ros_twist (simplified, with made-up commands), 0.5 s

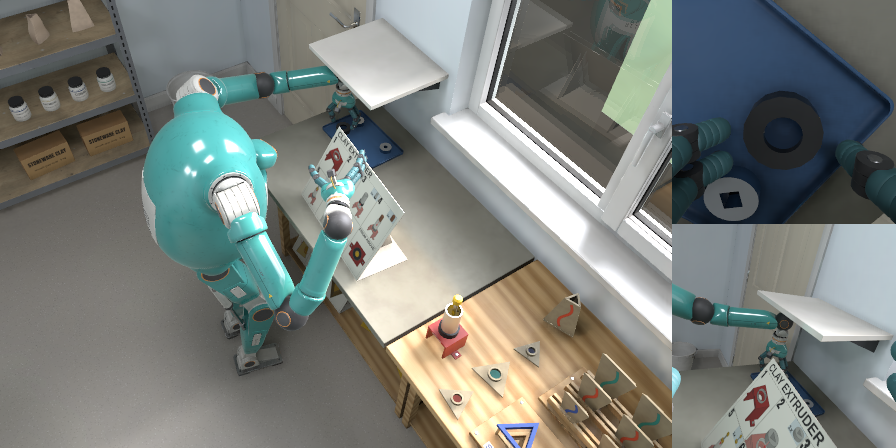R 306 -238 445, 37 92 -7, 89 -34 29, 126, tips 0 -75 146, 12 74 147, -12 74 147. L 566 323 49, 1 1 -100, -71 71 0, 65, tips 0 41 146, 12 -41 147, -12 -40 147. Base. Camera -163 -1346 1665, 24 58 -78, 93 -38 1

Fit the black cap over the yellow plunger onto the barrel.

right_twist: {linear: {x: 0.000, y: 0.000, z: 0.000}, angular: {x: 0.00, y: 0.00, z: 0.00}}
right_gripper: {position: 0.126}
right_thumb: {thumb_x: 0.000, thumb_y: 0.000, thumb_z: 0.000}
right_index: {index_x: 0.000, index_y: 0.000, index_z: 0.000}
right_middle: {middle_x: 0.000, middle_y: 0.000, middle_z: 0.000}
left_twist: {linear: {x: -0.001, y: 0.000, z: -0.046}, angular: {x: 0.00, y: 0.00, z: 0.17}}
left_gripper: {position: 0.056}
left_thumb: {thumb_x: 0.000, thumb_y: -0.011, thumb_z: 0.000}
left_index: {index_x: 0.000, index_y: 0.009, index_z: 0.000}
left_middle: {middle_x: 0.000, middle_y: 0.007, middle_z: 0.000}
cmd_vel: {linear: {x: 0.000, y: 0.000}, angular: {z: 0.000}}
